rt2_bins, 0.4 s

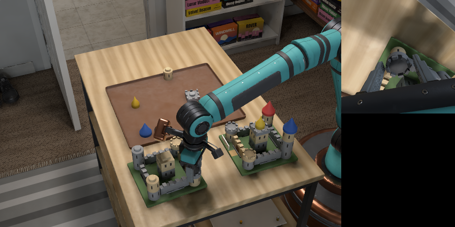R 801 163 66, 0 0 -100, 64 76 0, 58. Camera 1100 1084 1165, -18 -73 -66, -96 27 -4

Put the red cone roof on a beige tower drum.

0 115 104 161 128 128 128 112
